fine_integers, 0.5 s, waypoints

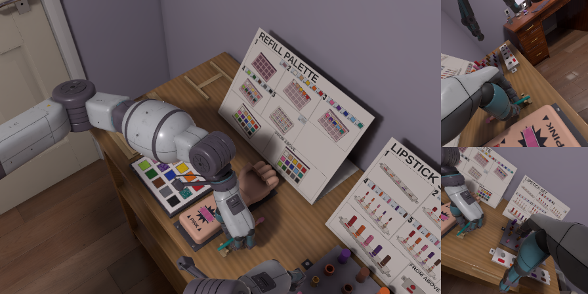R 626 -299 181, 0 0 -100, 100 0 0, 119, tips 21 -14 152, 30 130 154, 6 130 155. L 697 -106 30, 0 1 -100, -5 100 1, 5, tips 21 -45 153, 29 -69 154, 6 -71 155. Camera 402 -493 1083, 33 49 -81, 83 -55 0
62602,-29863,18139,22212,22213,3,11900,2126,-1354,15192,2996,12955,15362,573,13024,15452,69737,-10643,3007,837,-31381,-99,481,2113,-4486,15316,2901,-6947,15444,620,-7066,15502

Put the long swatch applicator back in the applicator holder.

62608,-29855,18154,22209,22210,2,11900,2125,-1353,15192,2996,12954,15362,572,13023,15453,69738,-10637,3607,842,-31380,-105,1005,2104,-4099,15282,2901,-7385,15412,620,-7488,15478
